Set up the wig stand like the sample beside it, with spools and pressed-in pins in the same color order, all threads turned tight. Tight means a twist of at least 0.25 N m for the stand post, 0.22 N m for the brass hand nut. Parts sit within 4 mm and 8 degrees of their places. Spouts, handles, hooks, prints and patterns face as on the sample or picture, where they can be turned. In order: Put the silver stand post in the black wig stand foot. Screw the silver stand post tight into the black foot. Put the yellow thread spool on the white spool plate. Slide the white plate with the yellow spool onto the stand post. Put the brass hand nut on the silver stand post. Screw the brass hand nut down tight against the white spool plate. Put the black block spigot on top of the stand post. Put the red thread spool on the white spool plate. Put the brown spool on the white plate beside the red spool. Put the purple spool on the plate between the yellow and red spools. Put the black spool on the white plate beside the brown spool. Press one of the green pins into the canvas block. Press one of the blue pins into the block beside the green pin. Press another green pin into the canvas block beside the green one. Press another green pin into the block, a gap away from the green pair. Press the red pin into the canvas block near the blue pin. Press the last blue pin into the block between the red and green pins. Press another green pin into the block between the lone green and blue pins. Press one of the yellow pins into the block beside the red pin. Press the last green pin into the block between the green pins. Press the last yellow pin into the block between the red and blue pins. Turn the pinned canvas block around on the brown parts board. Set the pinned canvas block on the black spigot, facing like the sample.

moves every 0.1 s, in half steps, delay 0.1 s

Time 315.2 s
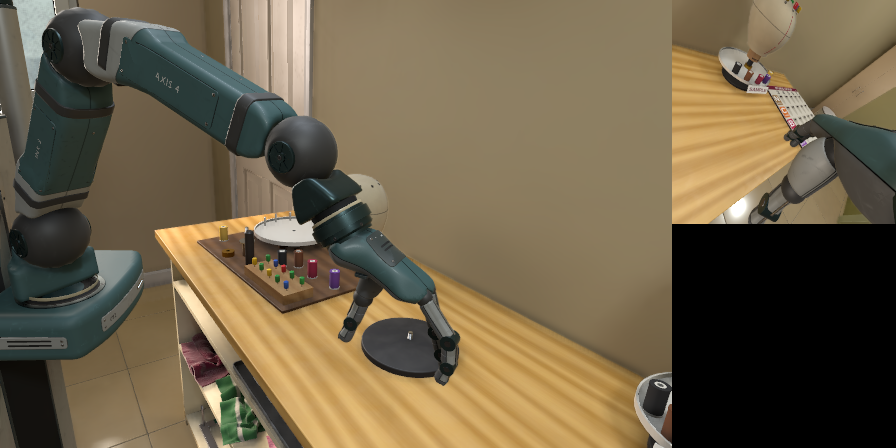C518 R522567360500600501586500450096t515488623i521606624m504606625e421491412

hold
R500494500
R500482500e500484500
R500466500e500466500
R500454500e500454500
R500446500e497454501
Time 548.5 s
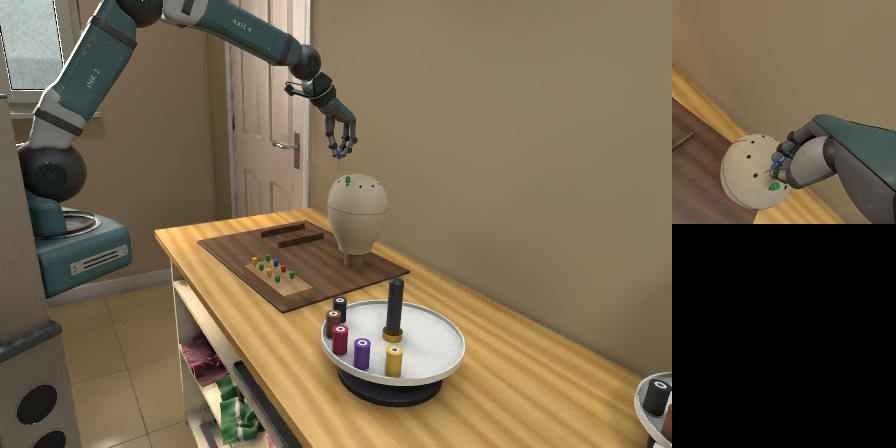C518 R507543538499600499583501555003t515538625i524556625m506556626e414467472

R499508502
hold
hold
hold
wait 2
R501502498
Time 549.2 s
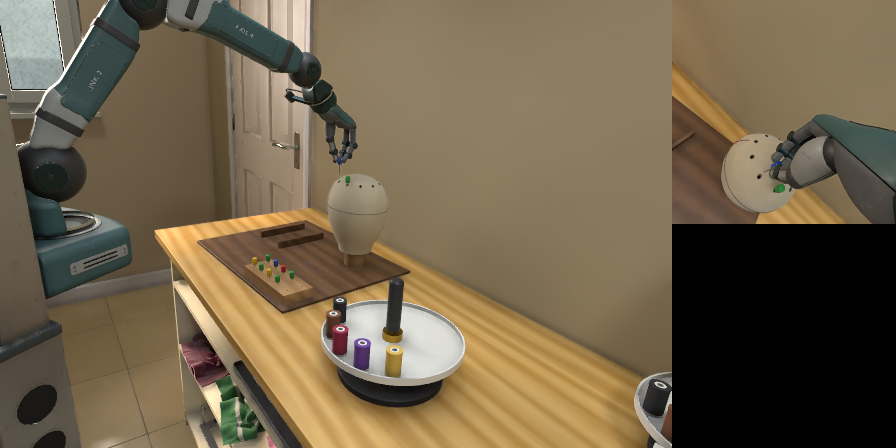C518 R507546539500600500583500555003t515538625i524556625m506556626e415468473

R499506497
R499510496
R499512496
R501512498
R501512498
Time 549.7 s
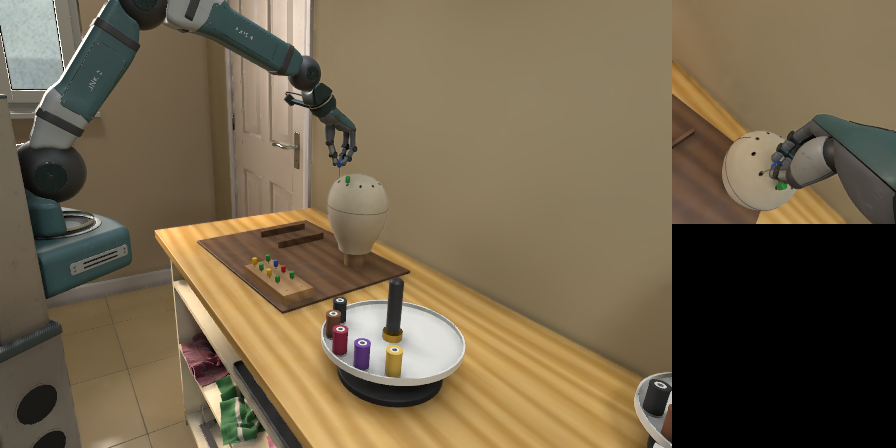C518 R507548538500600500583500555003t515538625i524556625m506556626e415468473

R501512498
R500512500
R500512500
R500508500
R500504500
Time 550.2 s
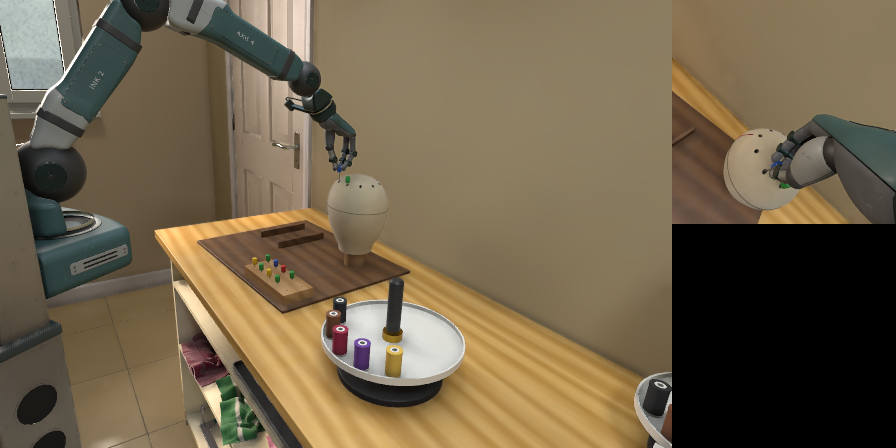C518 R507551538500600499583500555003t515538625i524556625m506556626e416468473

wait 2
R500502500
R500512500
R500522500
R500528500
R500524500
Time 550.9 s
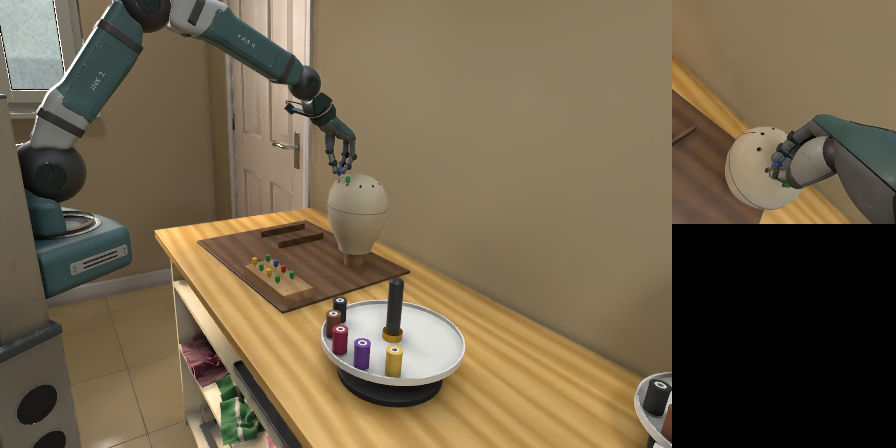C518 R507554538500600499583500555003t515538625i524556625m506556626e417469474

R500516500
Rt500511496
Rt500513495i499495498m500494497
Rt500514495i499494498m500493497
Rt500511497i499495499m500494498
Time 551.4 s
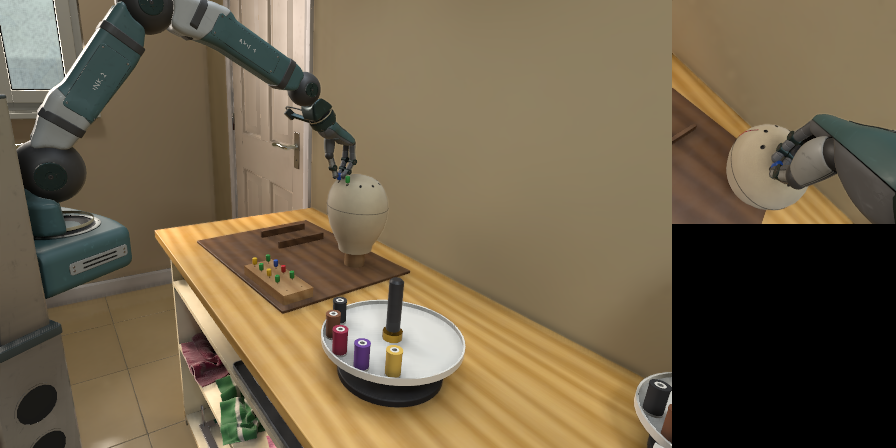C518 R507556538500600500583500555002t515538624i524556625m506555625e417469474

R500506500t500503499i499498499m500498499
Rt500499500i500501500m500501500
R500504500t500497500i500503500m500503500
R501500498t500495500i500505500m500505500
R497482497t500490500i500511500m500511500
R493464489500502500500t500492500i500511500
